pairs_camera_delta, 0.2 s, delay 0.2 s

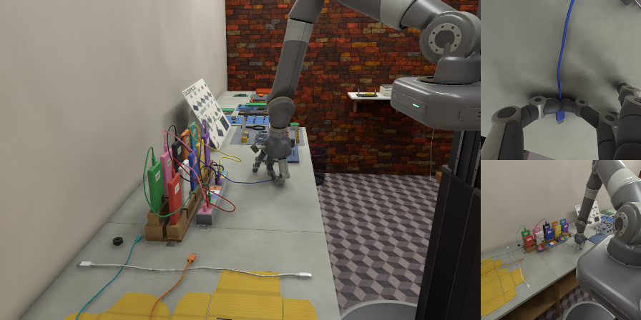R 125 72 1347, -2 91 41, -39 -38 84, 0, tips 0 -13 157, 30 107 170, 0 8 160, -30 107 170. Base. Camera 1338, -1 -94 -34

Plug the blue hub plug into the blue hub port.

position x=+1 y=-17 z=-9 rotation rx=-0.4 ry=+0.0 rz=-0.2 thumb thumb_x=+0 thumb_y=+8 thumb_z=-4 index index_x=+0 index_y=-7 index_z=+5 middle middle_x=+0 middle_y=-13 middle_z=-8 ring ring_x=+0 ring_y=-9 ring_z=+5 | base forward=+0 left=+0 turn_left=+0.0
